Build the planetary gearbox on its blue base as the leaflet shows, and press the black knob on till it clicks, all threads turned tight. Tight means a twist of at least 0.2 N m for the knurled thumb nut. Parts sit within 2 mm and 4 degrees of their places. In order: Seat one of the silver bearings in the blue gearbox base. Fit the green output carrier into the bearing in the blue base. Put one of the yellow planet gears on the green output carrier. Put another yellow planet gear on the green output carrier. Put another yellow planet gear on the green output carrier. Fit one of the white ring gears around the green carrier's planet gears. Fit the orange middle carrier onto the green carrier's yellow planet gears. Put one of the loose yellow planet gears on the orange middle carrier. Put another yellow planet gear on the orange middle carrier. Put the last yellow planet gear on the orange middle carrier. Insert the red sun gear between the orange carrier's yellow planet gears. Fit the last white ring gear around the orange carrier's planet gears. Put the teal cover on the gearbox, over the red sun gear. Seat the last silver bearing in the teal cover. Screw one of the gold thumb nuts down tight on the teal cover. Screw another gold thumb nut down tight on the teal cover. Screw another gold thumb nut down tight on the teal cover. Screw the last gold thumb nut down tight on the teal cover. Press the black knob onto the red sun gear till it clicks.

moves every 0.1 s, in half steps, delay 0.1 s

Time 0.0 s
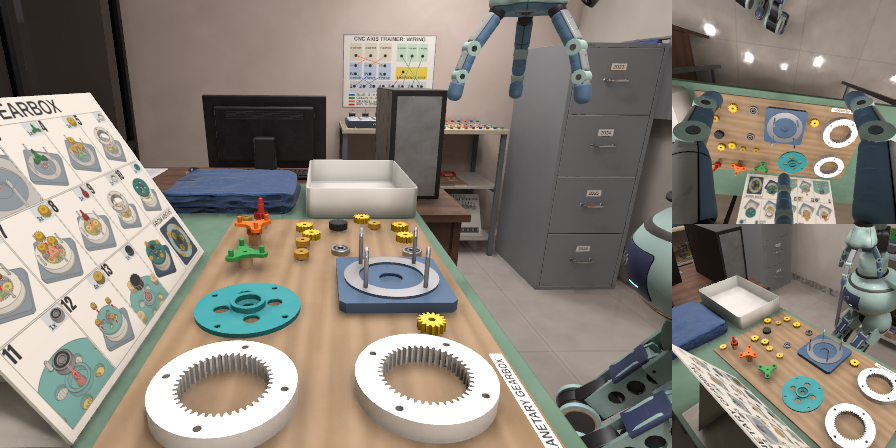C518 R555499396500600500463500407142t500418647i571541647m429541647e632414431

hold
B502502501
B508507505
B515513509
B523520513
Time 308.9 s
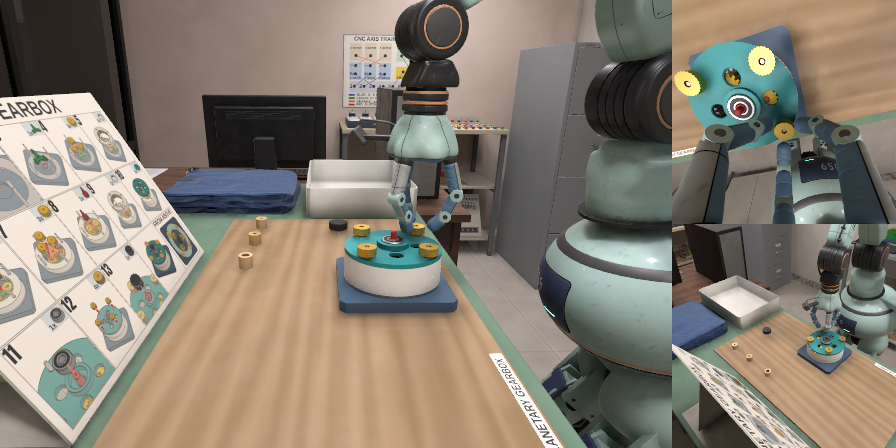C518 R527544400500600500561501579030t500477646i519512646m480511646e580414411

R500500500500380500500
R500500500500380500500
R500500500500380500500
R500500500500380500500
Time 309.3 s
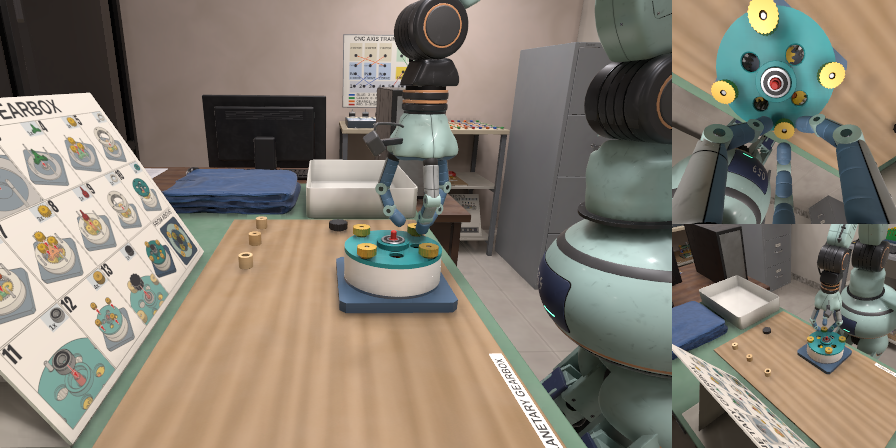C518 R527544400500600500466500594031t500476646i521512646m480511646e580414411

R500500500500380500500
R500500500500382500500
R500500500500382500500
R500500500500380500500
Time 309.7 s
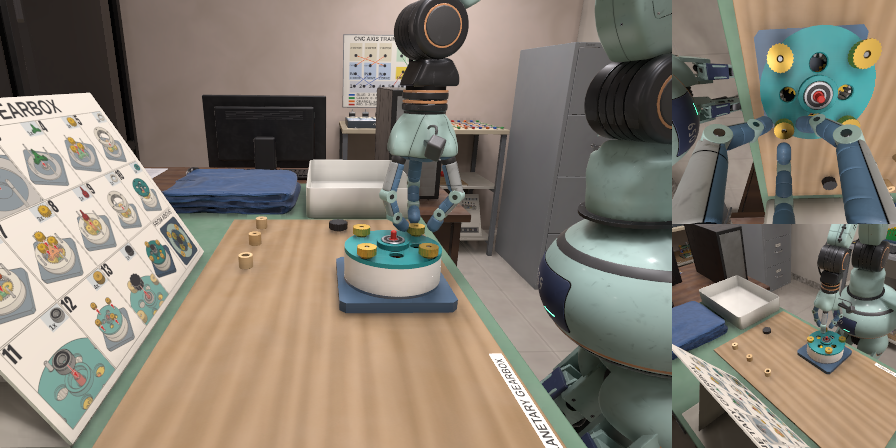C518 R527544400500600500409500542031t500476646i521512646m480511646e580414411

R500500500500382500500
R500500500500382500500
R500500500500380500500
R500500500500378500500
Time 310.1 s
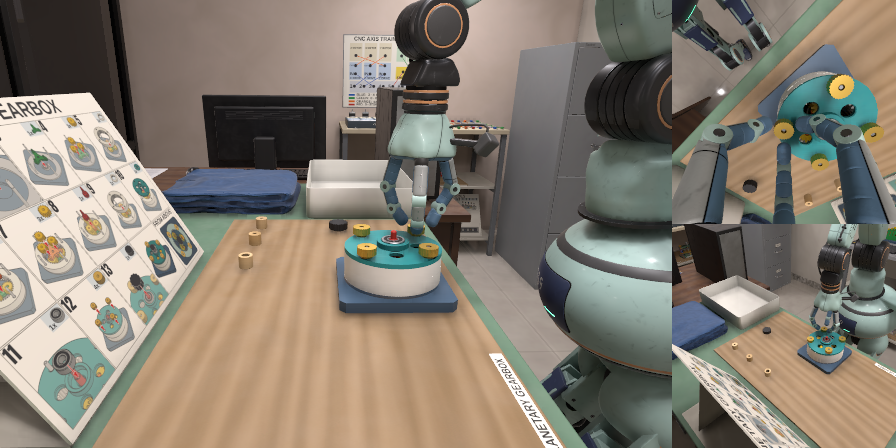C518 R527544400500600500411500455031t500476646i521512646m480511646e580414411

R500500500500380500500
R500500500500380500500
R500500500500382500500
R500500500500382500500
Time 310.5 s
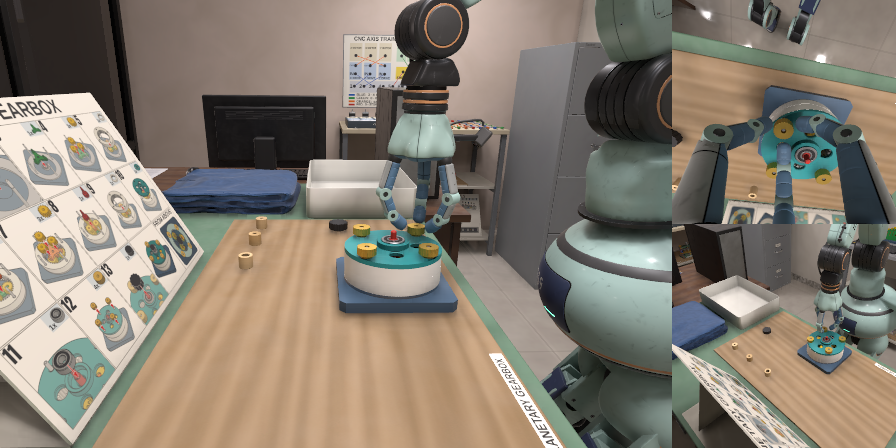C518 R527544400500600500479500402031t500476646i521512646m480511646e580414411

R500500500500380500500
R500500500500382500500
R500504500500380500500
R500506500500378500500t500504500i497498500m504498500
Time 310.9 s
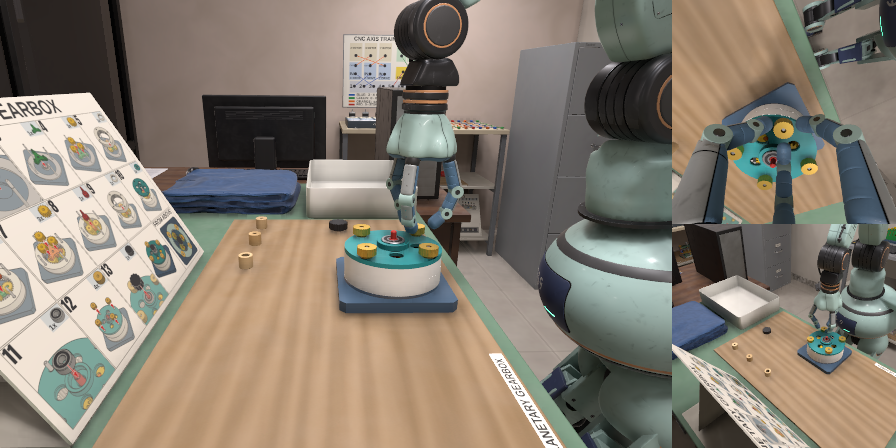C518 R527544400500600500563500422031t500476646i521512646m480511646e580414411

R500506500500380500500
R500504500499388502500t500504500i497498500
R500502500499430502500t500504500i496498500m504498500
R500502500500476500500
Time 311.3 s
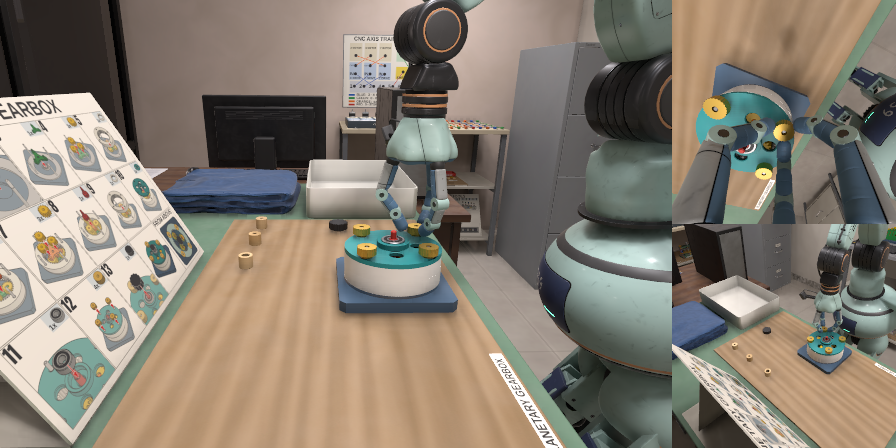C518 R527545400500600500600500494024t500480646i518510646m483510646e579414411

Rt500501500i499500500m501500500
R500500500t500507496i491495495m510494494
R500500500500508500500t500515492i482489489m519489488
R500500500500550500500t500519490i477486485m524486484
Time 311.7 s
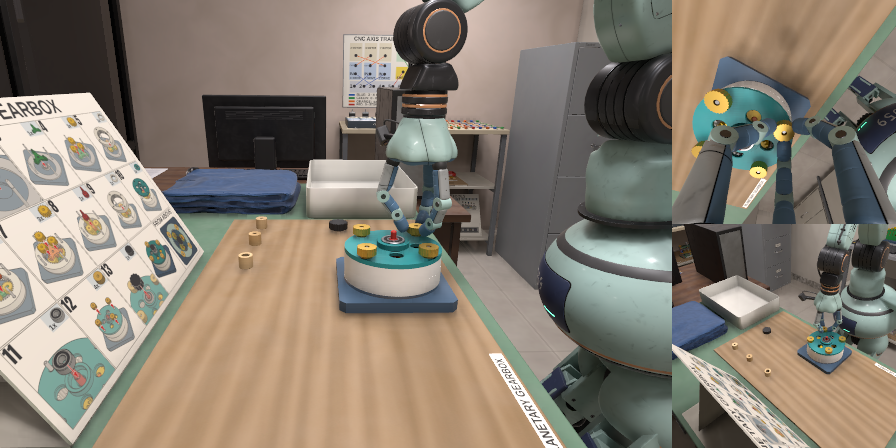C518 R527545400500600500600500498021t500482646i516509646m485509646e579414411

R500500500500594500500
R502498501502614501500i478488486
R501498503500620500500m521487486
R500500500500622500500
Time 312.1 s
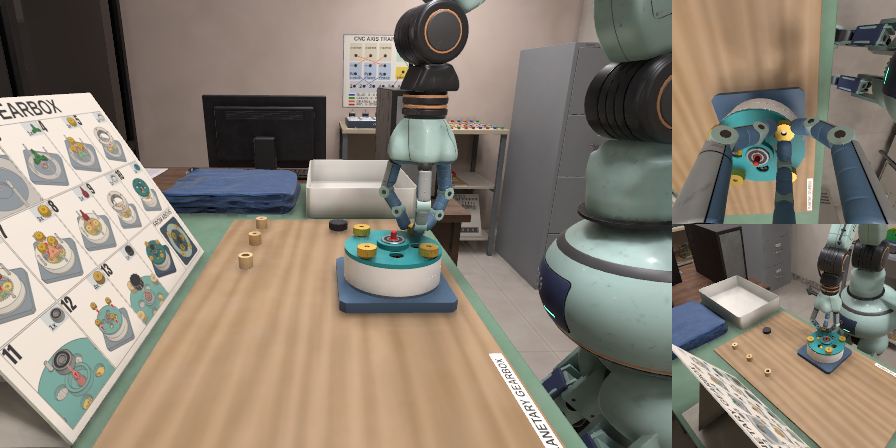C518 R527546400500600500568500427019t500483646i515508645m486509645e579414411

R502500501500620500500
R502498501500618500500
R502498501501620498500
R502500501501620498500
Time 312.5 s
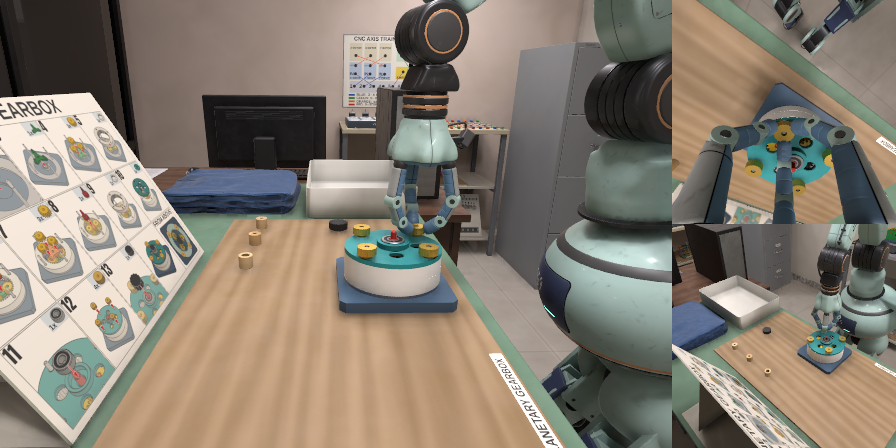C518 R527546400499600500497500400019t500483646i515509645m486508645e579414411

R500500500500620500500
R502498501500620500500
R502498501500620500500
R501500498500618500500
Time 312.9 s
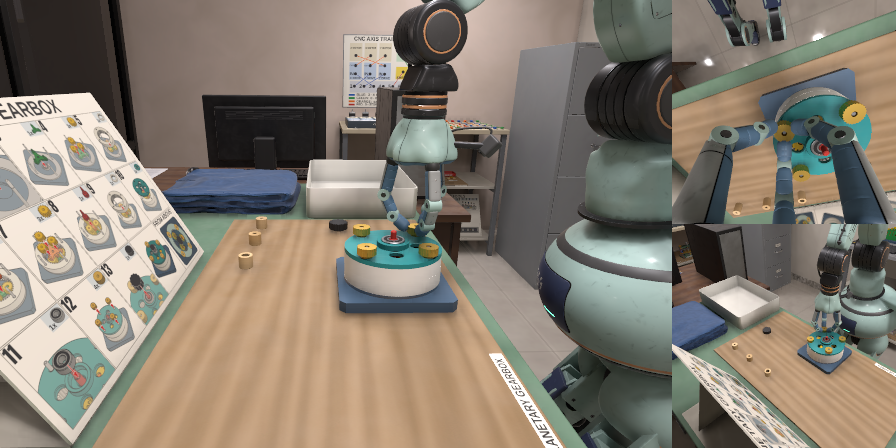C518 R527546400500600501420500440018t500483645i515509645m486509645e578414411

R501500498500620500500
R500498500500620500500m522486485
R500500500500620500500
R500500500500620500500
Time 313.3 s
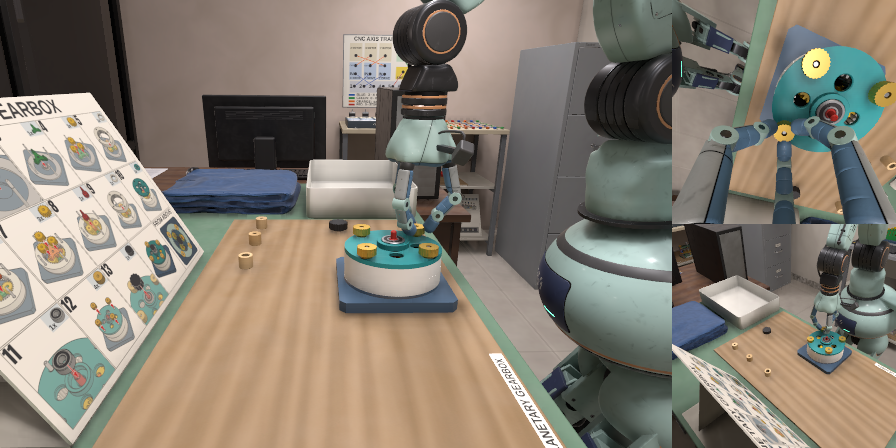C518 R527546400500600500403500525018t500483646i515509645m486508645e578414411

R500498500500620500500
R501498498500620500500
R500500500500620500500
R500500500500620500500
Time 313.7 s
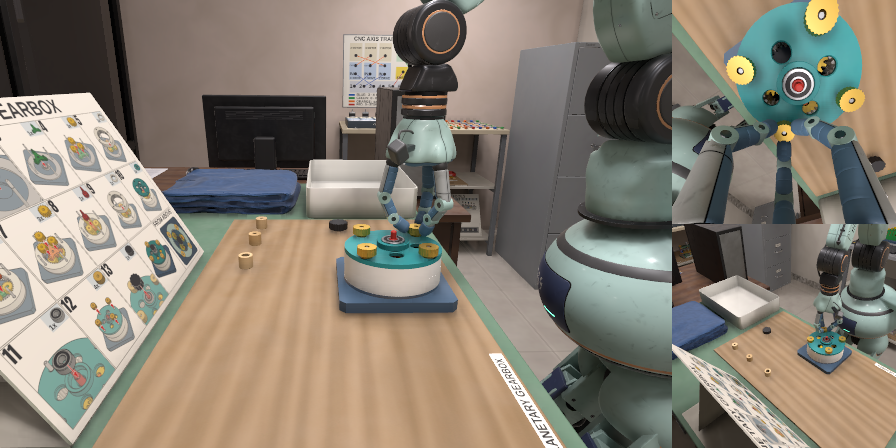C518 R527546400501600500459500591018t500483646i515509645m486508645e578414411

R500498500502620501500
R500498500502620501500
R500498500500620500500t500514493i483490490m517490489
R500498500500618500500t500505498i494497497m506496497
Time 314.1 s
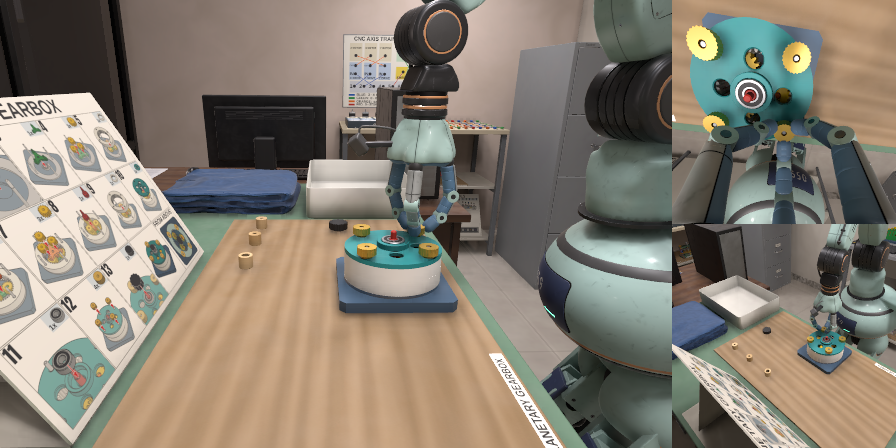C518 R527546400500600500545500589018t500483646i515509645m486508645e578414411

R500500500500612500500t500499500i501501500m499500500
R500500500500570500500t500497500i503502500m498501500
Rt500497500m497501500
hold
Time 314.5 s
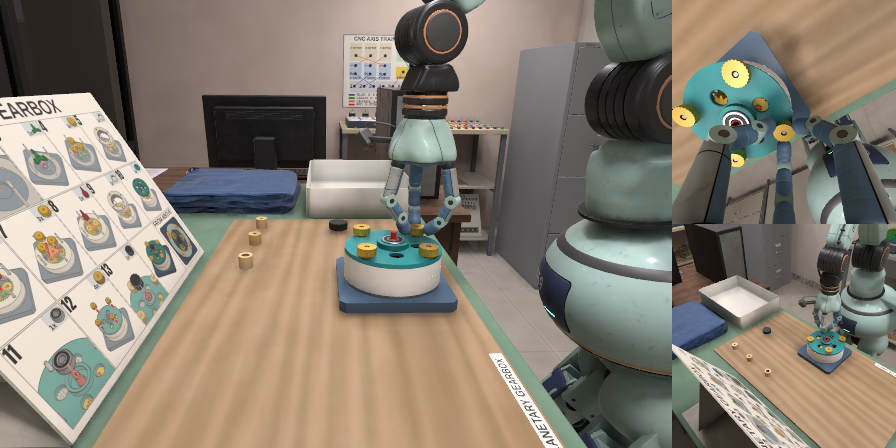C518 R527546400500600500590500544024t500480646i518510645m484510646e579414411

R500500500500500500500
R500498500500492500500t500499500m498501500
R500494500500450500500t500498500i502501501m498502500
R500490500500406500500
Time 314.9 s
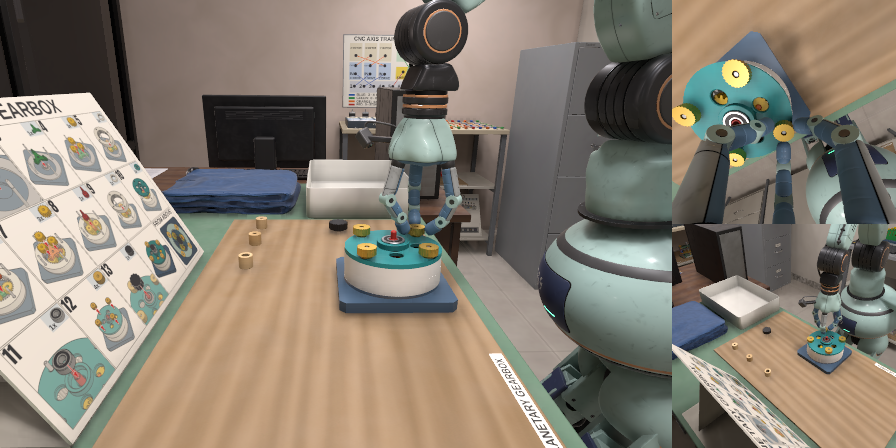C518 R527545400500600500587500550027t500479646i518511645m481510646e579414411

R500492500500384500500m498501501
R500498500500382500500t500499501
R500500500500380500500
R500500500500382500500
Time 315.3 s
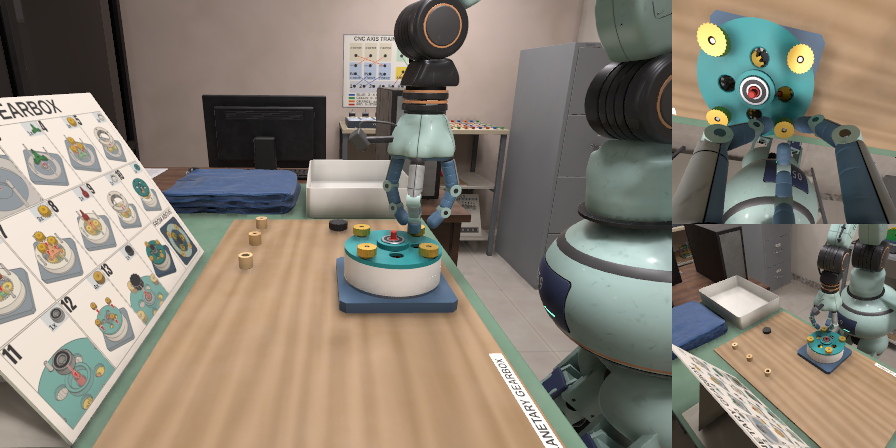C518 R527544400500600500520500598031t500477646i520511646m479512647e580414411

R500500500500382500500
R500500500500380500500
R500500500498380499500
R500500500498380499500
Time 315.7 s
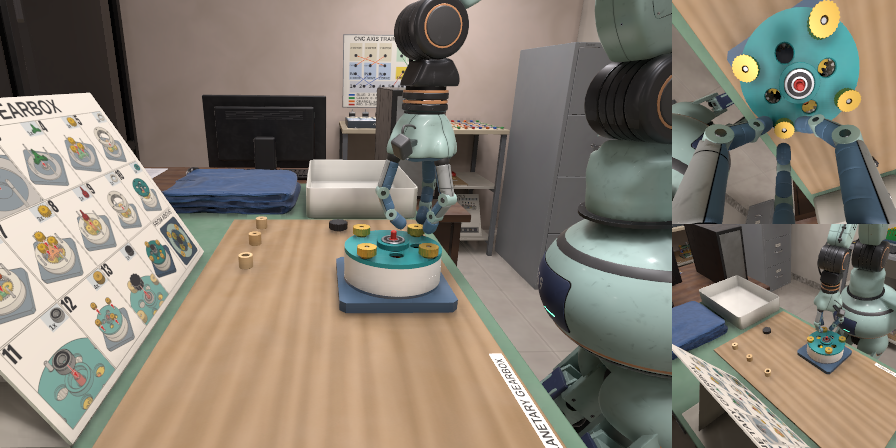C518 R527544400500600500428500569031t500476647i520511646m479512647e580414411

R500500500500380500500
R500500500500378500500
R500500500500380500500
R500500500500382500500
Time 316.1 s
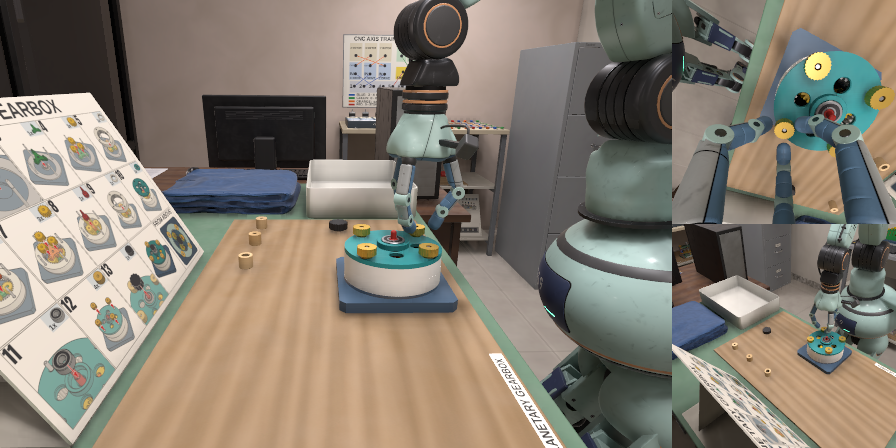C518 R527544400500600500401500486031t500476647i520511646m479512647e580414411

R500500500500382500500
R500500500500380500500
R500500500500380500500
R500500500500382500500
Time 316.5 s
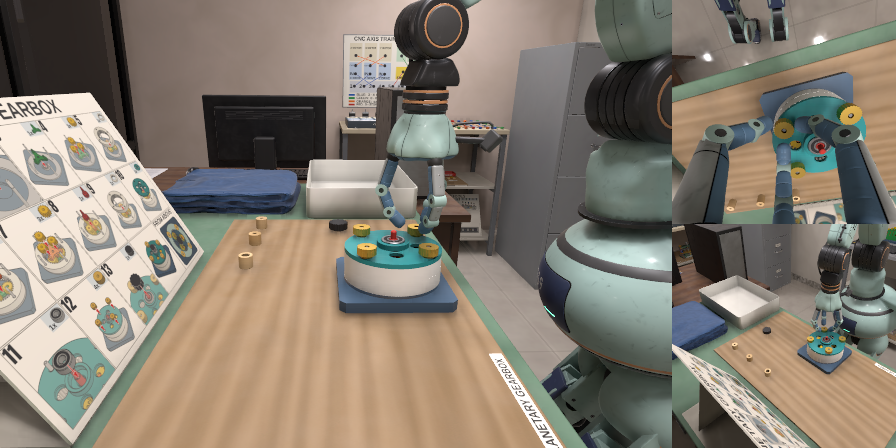C518 R527544400500600500439500421031t500476647i520511646m479512647e580414411

R500500500500380500500
R500500500500380500500
R500500500500380500500
R500500500500380500500
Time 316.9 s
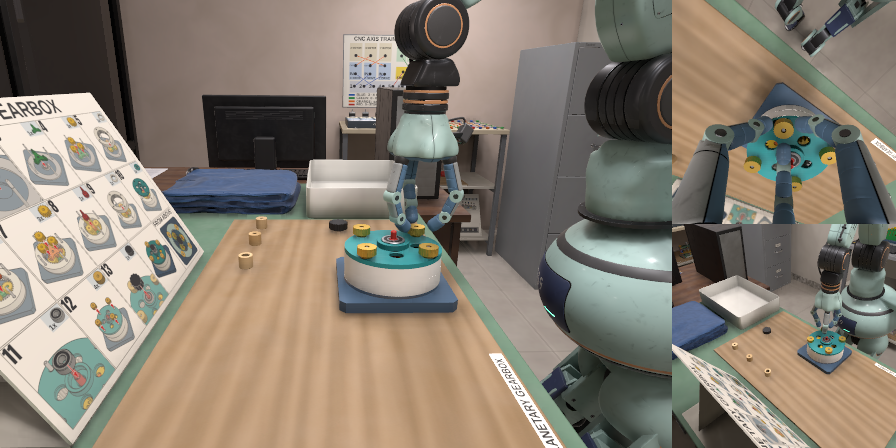C518 R527544400500600500524500403031t500476647i520511646m479512647e580414411

R500504500500382500500
R500506500500380500500t500506500i496498501m505498500
R500506500500380500500
R500504500500390500500t500506500i496498500m505498500
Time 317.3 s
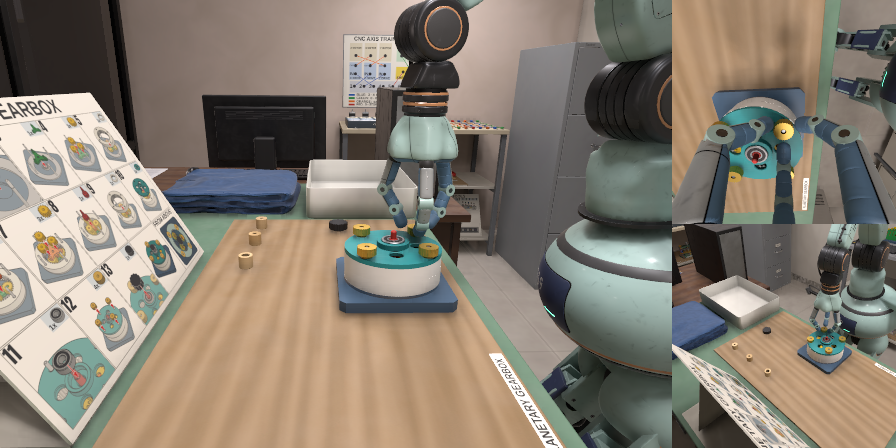C518 R527545400500600500591500458028t500479647i519511647m481511647e579414411

R500502500500430500500t500503499i497498499m503498499
R500502500t500508496i491494495m509495495
R500502500499496502500t500513493i484491491m515491491
R500500500
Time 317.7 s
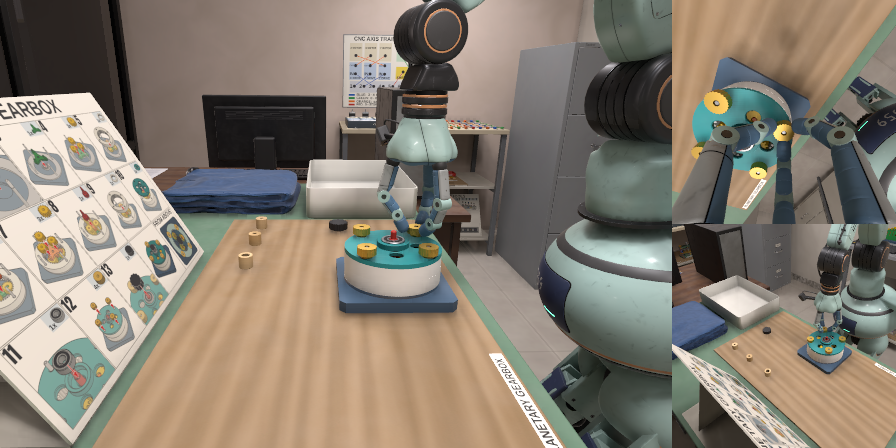C518 R527546400500600500600500499020t500482647i516509646m484509646e579414411

Rt500515492i482489489m517490490
R500498500500508500500t500517491i479487487m520488487
R500498500500550500500t500518490i478487485m522487486
R500500500500594500500
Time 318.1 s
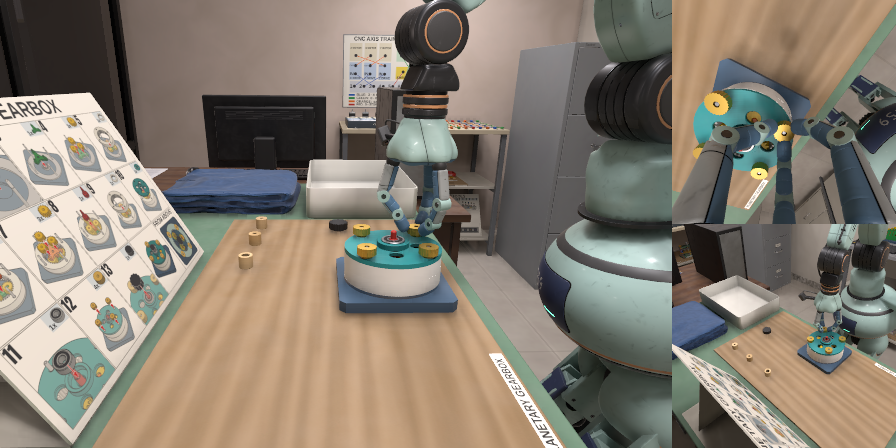C518 R527546400499600500600501493019t500483646i515509646m485509645e579414411

R500500500500614500500t500519490i476486484m523486485
R500500500501616498500t500521488i474485482m525485483
R501500498501618498500
R500500500500618500500i475485482
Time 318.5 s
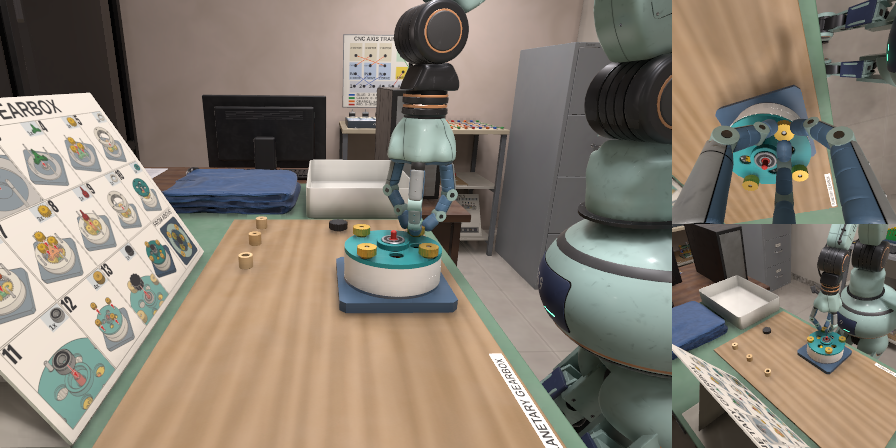C518 R527545400500600501561500421018t500483646i514508645m486509645e579414411

R500500500500618500500
R500506500500618500500t500514492i478487485m522488485
R500506500500618500500t500515491i477487484m523488484
R500506500500618500500
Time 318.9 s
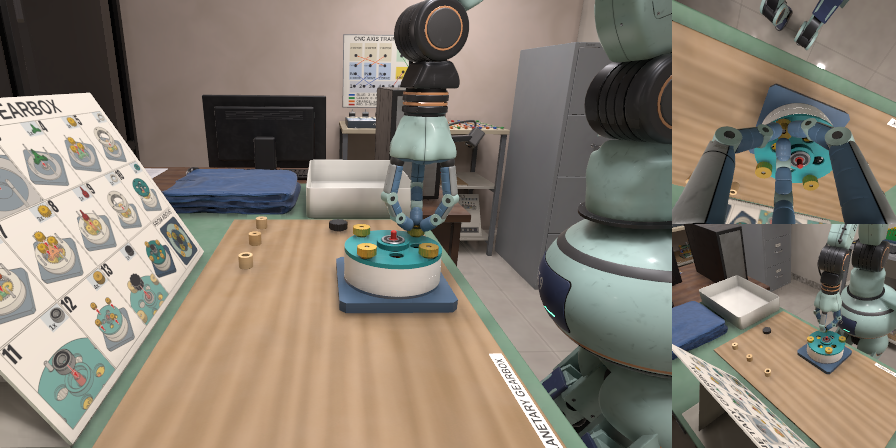C518 R527545400500600501477501403011t500489643i512507644m487506644e579414411

R500506500500616500500
R502506501500618500500
R502506501500616500500
R502506501500616500500
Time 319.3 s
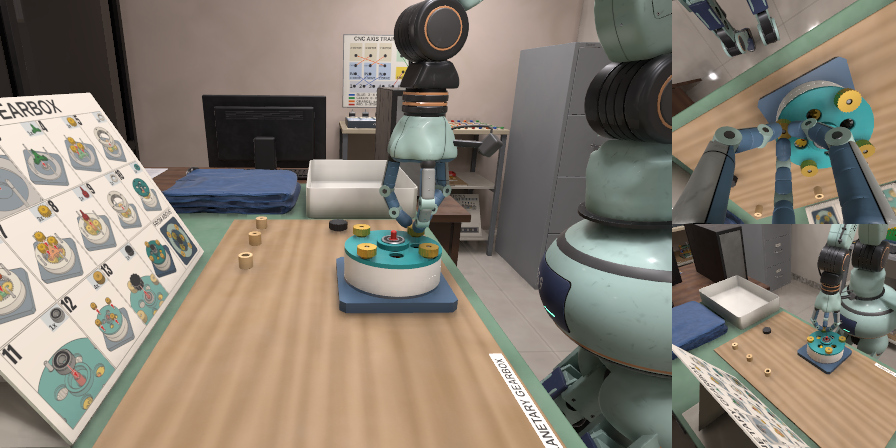C518 R527545400500600500411500455011t500489643i512507644m487507644e579414411

R502506501500620500500
R502506501500614500500
R502506501500590500500
R502506501498568499500
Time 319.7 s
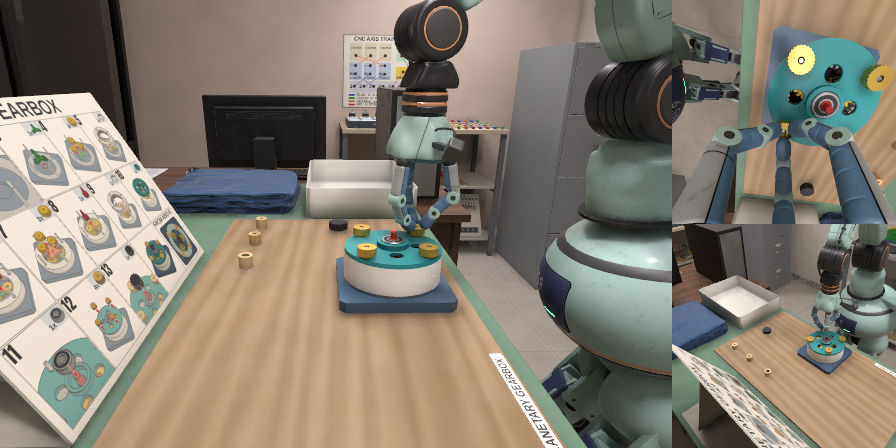C518 R527545400500600500407500537011t500489643i512507644m487507644e579414411

R502506501498558499500
R502506501501556498500
R501506498501554498500
R501506498501554498500
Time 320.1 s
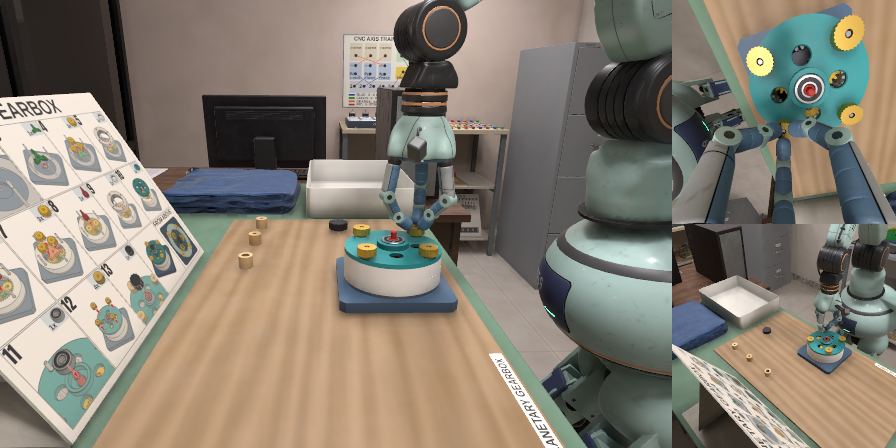C518 R527545400500600500432500574011t500488643i512507644m487507644e579414411

R502506501500556500500
R502506501500556500500
R501506498501554498500
R501506498501556498500
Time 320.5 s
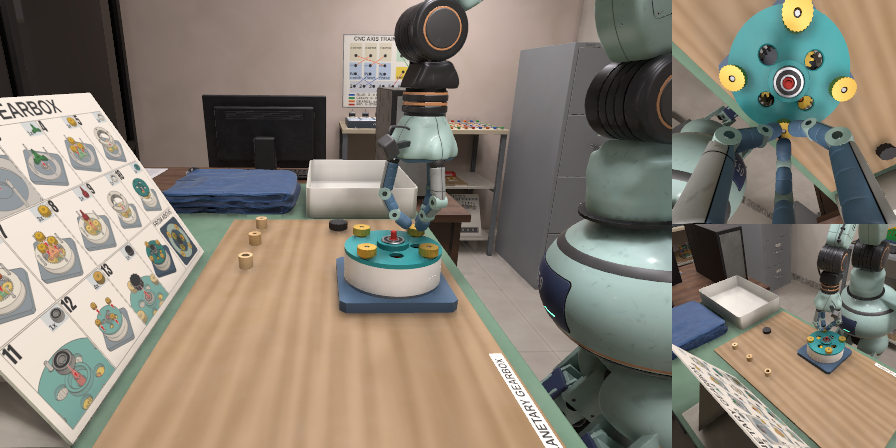C518 R527545400500600500468500595011t500488643i512507644m488507644e579414411

R500506500500556500500
R500506500500554500500
R500506500501540498500
R498500499500482500500
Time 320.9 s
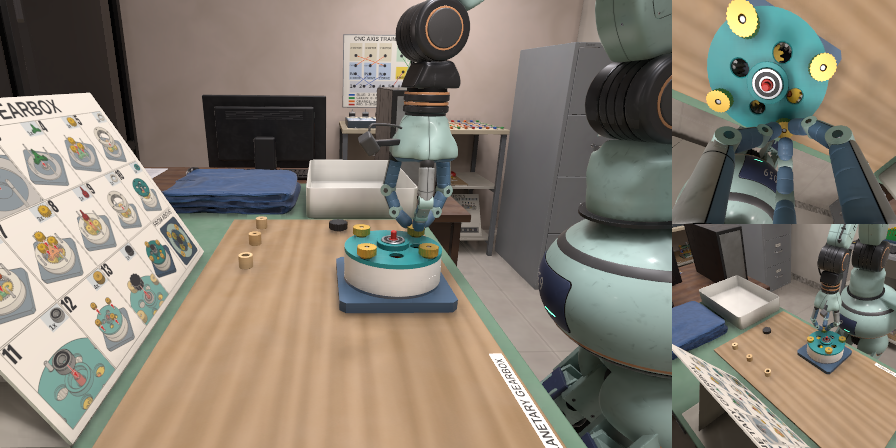C518 R527545400499600500506500600012t500488644i515505645m489509644e580414411

hold
hold
hold
hold
R500502500500512500500
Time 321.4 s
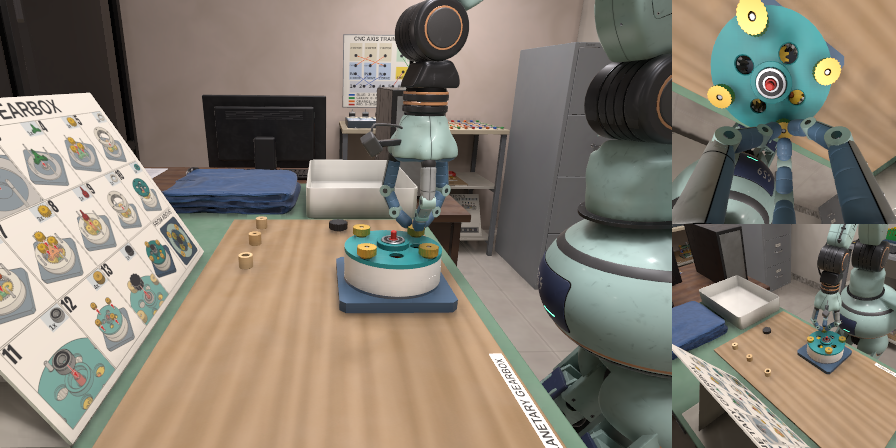C518 R527545400499600500494500600011t500488644i513506645m488508645e580414411

R500502500500524500500
R500502500500528500500
R498502499500528500500
R498502499500518500500
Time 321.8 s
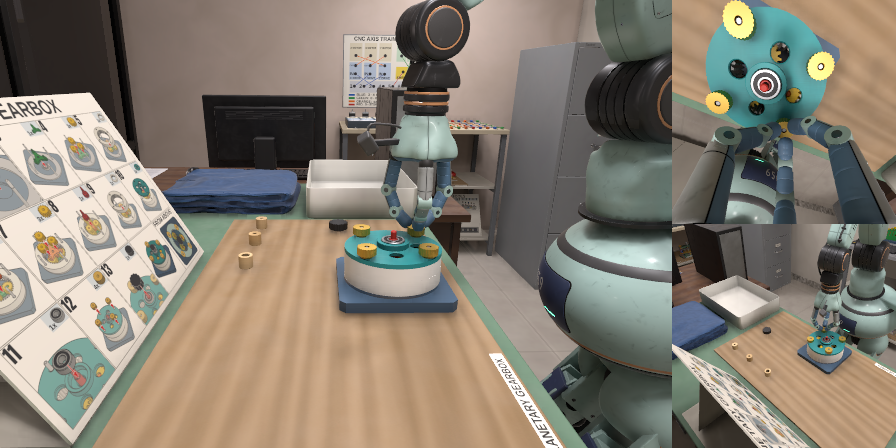C518 R527545400499600500507500600012t500488644i514505645m489509645e580414411

hold
hold
R497502501500514500500t500519488i470487478m524482479
R497502501500524500500t500522485i467485473m528480474
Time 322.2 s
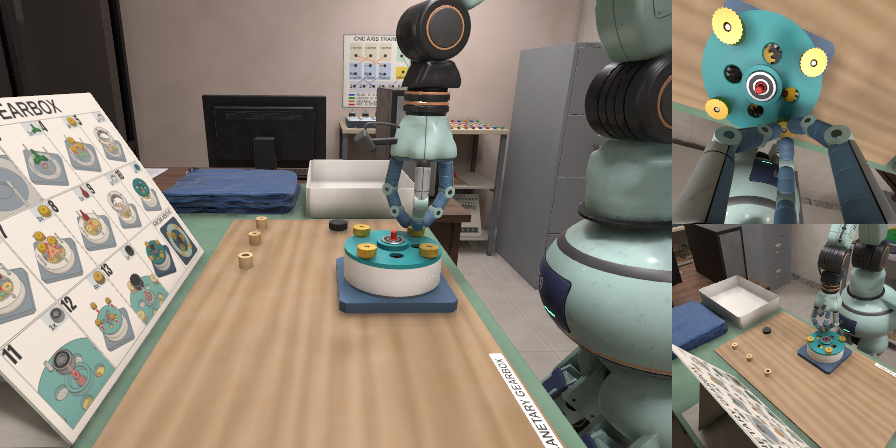C518 R527545400499600500516500599012t500488644i515504645m490510645e580414411

R497502501500528500500t500523485i466485472
R497502501501528498500m528479473
R497502501501518498500
R497502501500508500500
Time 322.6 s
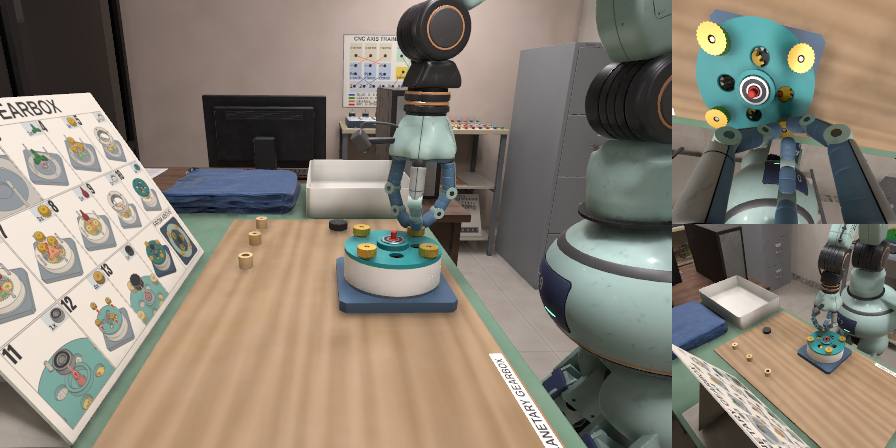C518 R527545400499600500532500595012t500488643i516503645m491511644e580414411

hold
hold
R497498501t500518489i470490479m522481480
R497494501t500513493i476493486m515485487
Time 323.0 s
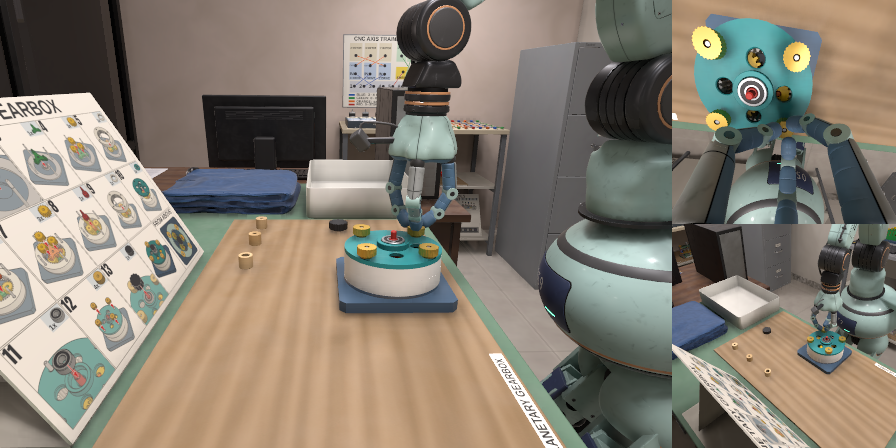C518 R527545400499600500535500594012t500488643i516502645m492511644e580414411

R497488501t500507497i484498492m508489493
R497486501t500503499i488500495m504491496
Rt500501499i492501496m502493497
Rt500498502i499501500m499499501
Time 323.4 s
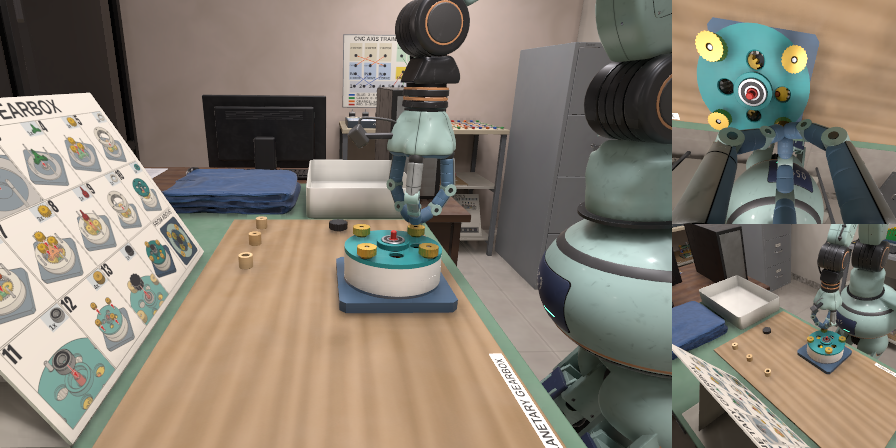C518 R527543400499600500536500593000t500492642i508503642m494505641e581414411

R500498500t500498502i500502501m497501502
Rt500494503i505504504m494503504
Rt500497501i502502502m498501502
Rt500496502i505503503m495503503
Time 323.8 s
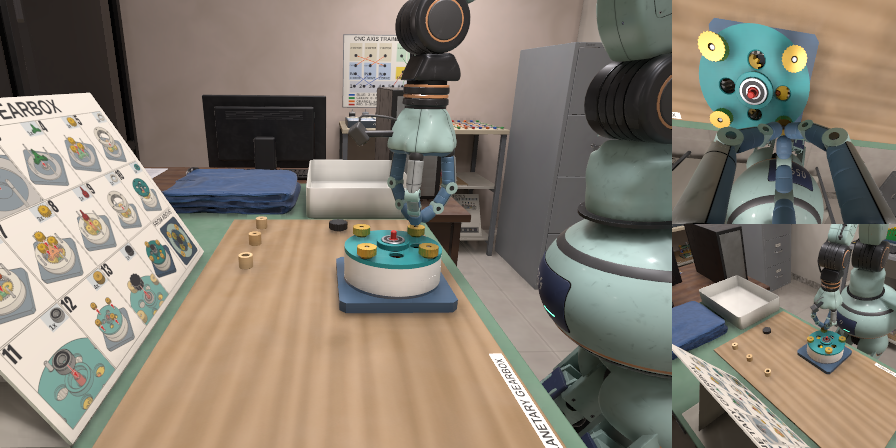C518 R527542400499600500536500593008t500487645i510506644m490506644e582413411

Rt500499501i502501501m498501501
R500496500t500496501i505503501m495503501
R500494500499500497500t500492501i508505501m492505501
R500494500t500489501i510506501m491506501
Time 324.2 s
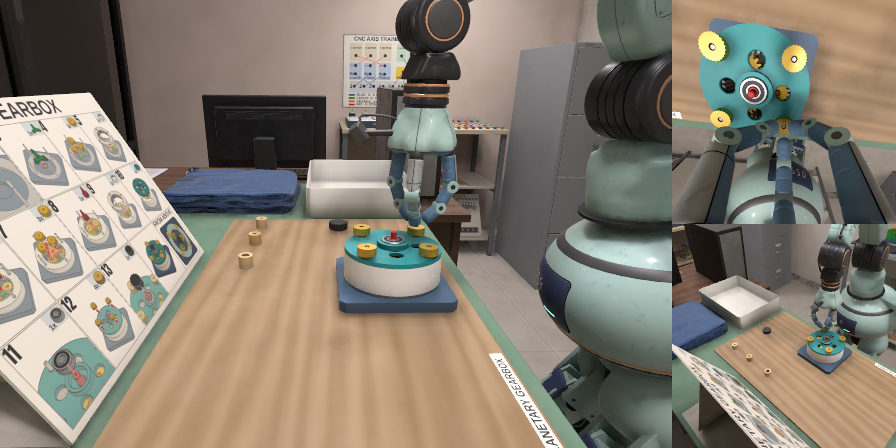C518 R527542400500600500536500593019t500482646i515509646m485509646e582413411

R500494500
R500494500m496502500
R500496500
R500498500
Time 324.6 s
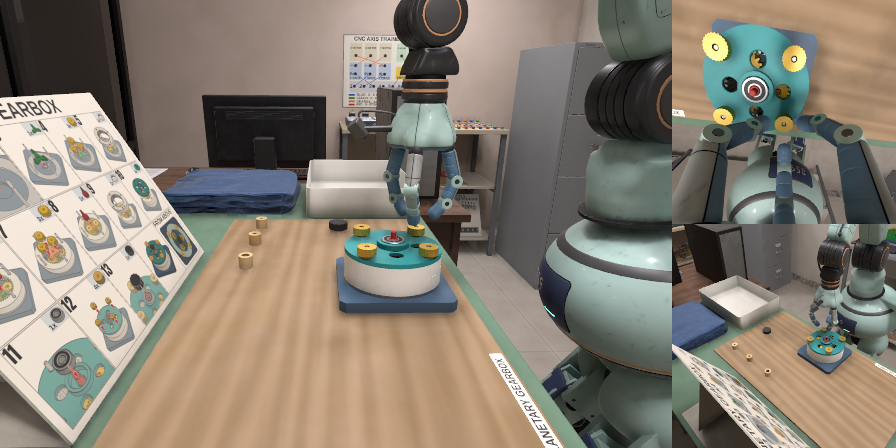C518 R527541400500600500536500593036t500474647i522513647m478513647e583413412

hold
hold
R498500499500468500500t500503499i498499499m501499499
R497500501500436500500t500507497i493496497m507496497
R497500501499424502500t500504499i496498499m503498499
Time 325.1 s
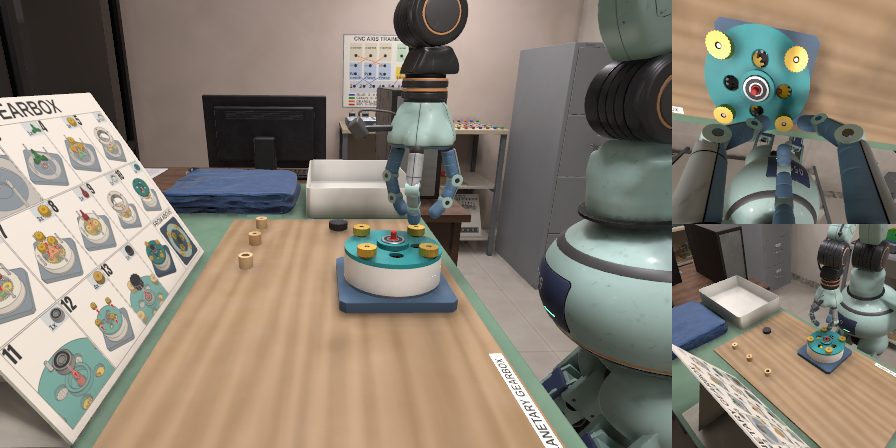C518 R527540400500600500527500596036t500474647i522513646m478513646e583413412

R500502500499422502500t500507498i491495497m509495497
R500508500500422500500t500510496i488493494m512493494
R500516500500422500500t500496501i503502502m497502502
R500520500500422500500
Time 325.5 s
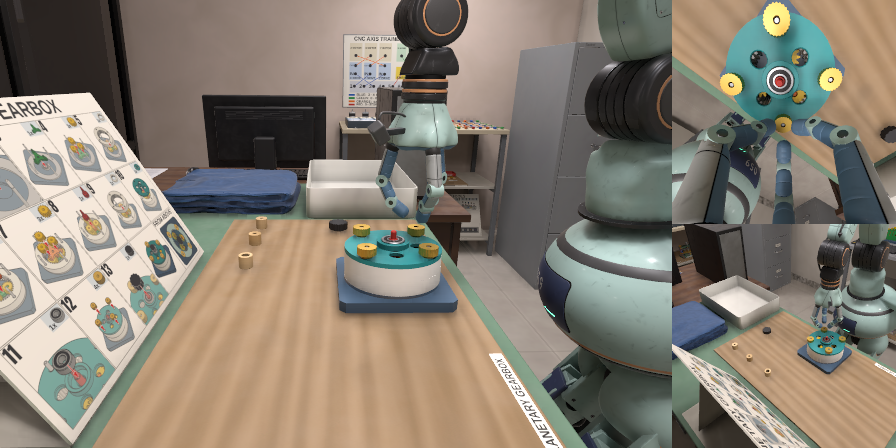C518 R526541400500600500470500595016t500483644i514508643m487508643e582413411

R500518500500424500500m490506505
R500514500500424500500
R502510501500424500500t500504501i497498501m503498501
R500504500499422502500i496497500
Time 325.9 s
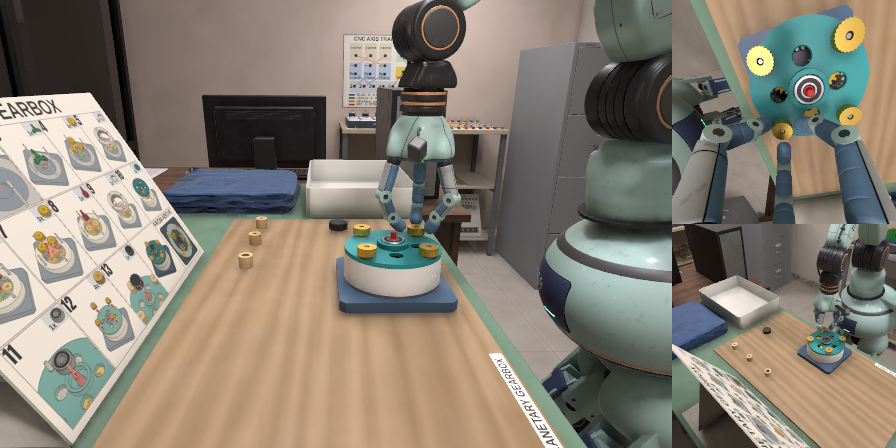C518 R526545400500600500422500563031t500476646i520512647m480512646e579414411

R500500500499428502500i495497500
R500500500500456500500t500502499i498498499m502499499
R500500500500484500500t500507497i492495496m508495496
Rt500514493i483490490m517491490
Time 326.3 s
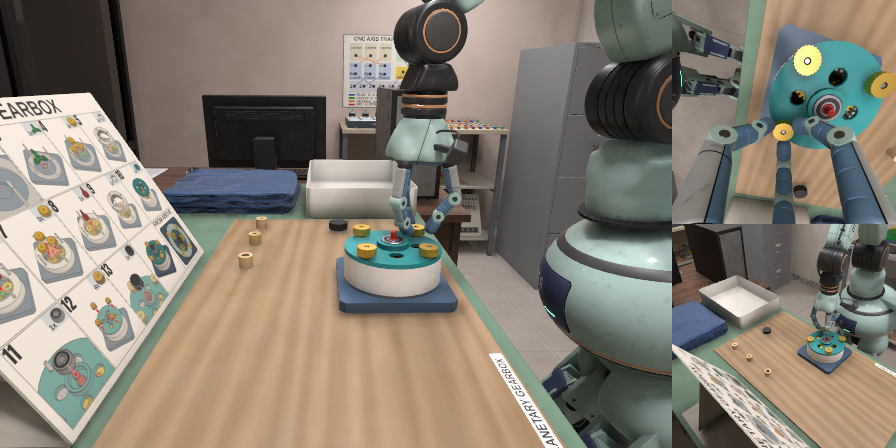C518 R526546400500600500402500520023t500480647i516510647m483509647e578414411

Rt500517492i479487487m521488487
Rt500515493i483489489m518491489
R500500500500508500500t500517492i480487487m521489487
R500500500500518500500t500520489i477485484m524488484
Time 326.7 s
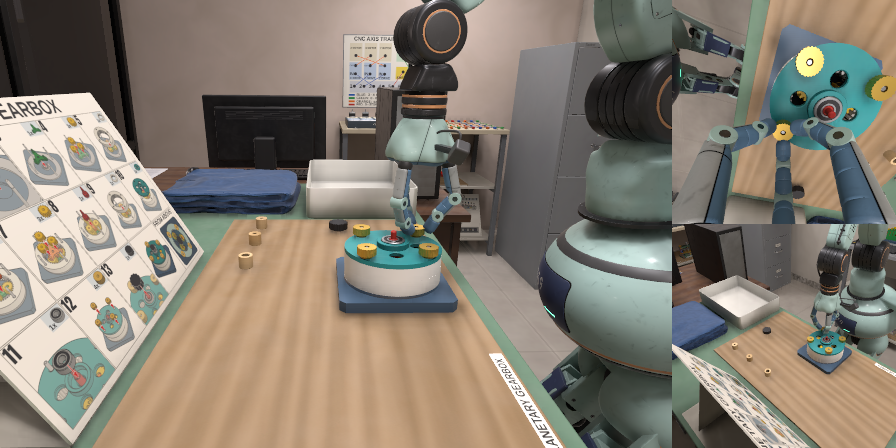C518 R526546400500600500402500520019t500481646i514509646m485508646e579414411

R500500500500522500500t500522488i475484482m526486482
R500500500500520500500t500516492i481488488m520489488
R500502500500520500500i481489488m517490490
R500506500501520498500t500509495i484491490
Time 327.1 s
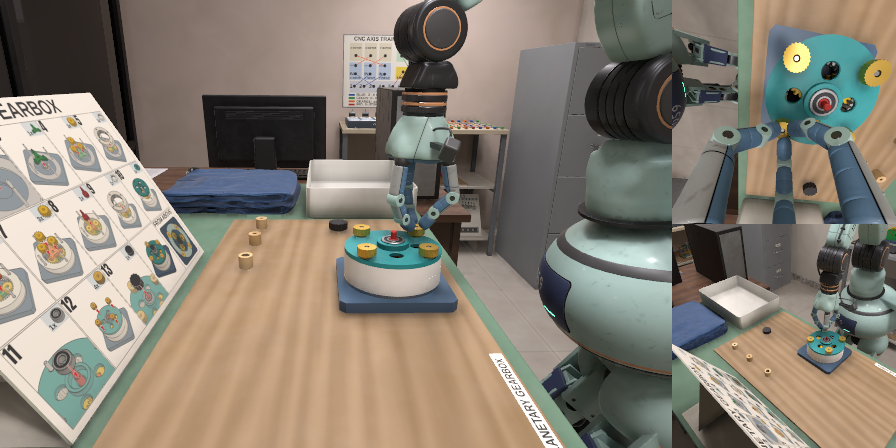C518 R526545400499600500406499534010t500487643i512506644m489507644e579414411

R500506500501522498500t500510495i482491489m516490489
R501506498500522500500t500511494i481491488m517489488
R500500500500500500500t500512493i479491487m517488487
Rt500513493i478491486m518487487
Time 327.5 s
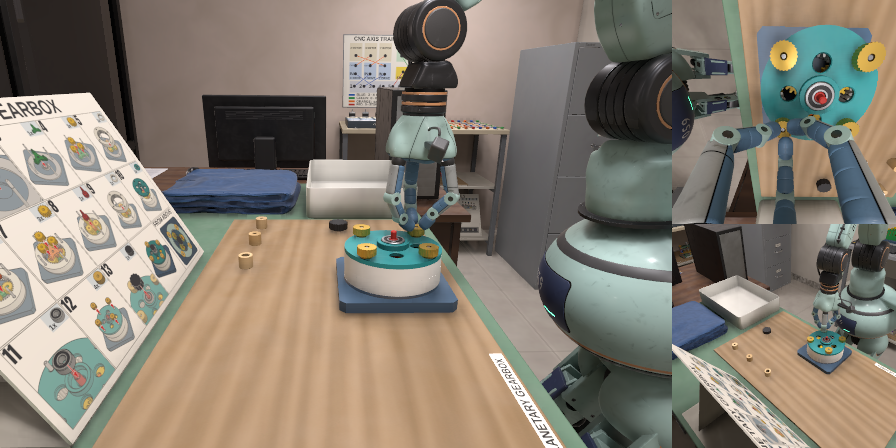C518 R526545400500600500412500547011t500487644i513505645m490508644e579414411

Rt500514492i478490485m519487485
Ri477489484m520487485
Rt500515491i476489483m521486483
hold
R500500500500510500500
R500500500500522500500
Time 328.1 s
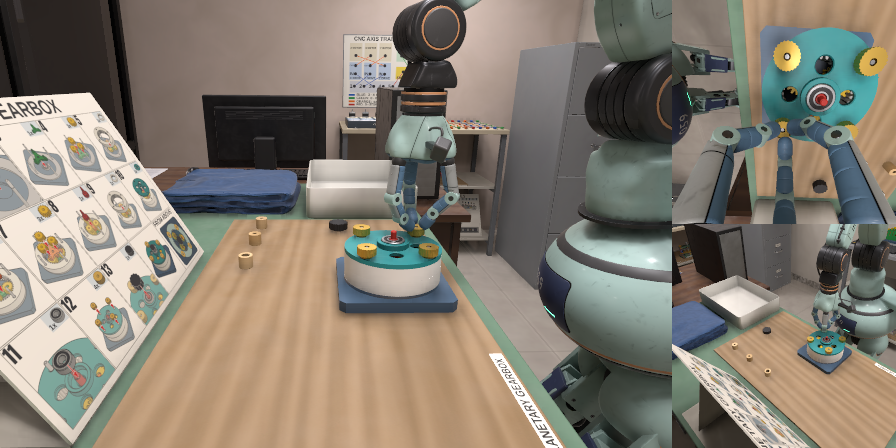C518 R526545400500600500410500543011t500487644i513505645m489508644e579414411

R500500500500522500500
R498500499500512500500
hold
hold
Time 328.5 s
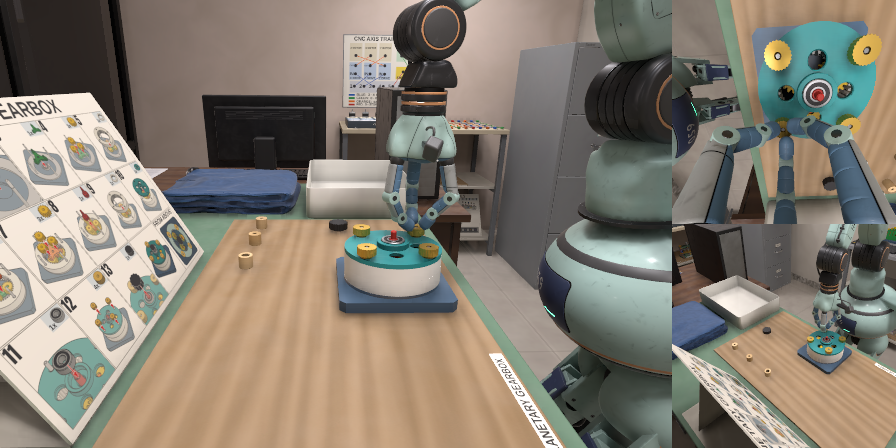C518 R526545400500600500415500553012t500487644i514504645m491509644e579414411

Rm520485484
Rt500509495i483494489m512489490
Rt500498500i497502498m499497498
Rt500490503i506507502m489503502
Rt500489503i508508502m488504502
Rt500488504i509508503m489505503
